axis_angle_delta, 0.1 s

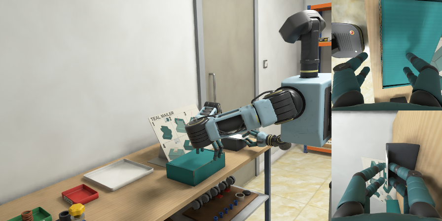R 488 -319 76, 100 -1 -4, -4 0 -100, 6, tips 18 -11 132, 19 11 131, -19 11 131, -19 -12 131. L 465 94 115, 14 0 -99, 99 2 14, 80, tips 19 48 131, 19 -48 131, -19 -48 131, -19 47 131. Base. Camera -299 1152 607, 68 -70 -20, -73 -68 -7

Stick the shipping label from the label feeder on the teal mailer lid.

right position: 0.0 0.0 0.0; gripper: 0.0; thumb: 0.0 0.6 0.0; index: 0.0 -0.6 0.0; middle: 0.0 -0.6 0.0; ring: 0.0 0.6 0.0
left position: 0.0 0.0 0.0; gripper: 8.0; thumb: 0.0 0.0 0.0; index: 0.0 0.0 0.0; middle: 0.0 0.0 0.0; ring: 0.0 0.0 0.0
base: 0.0 0.0 0.0
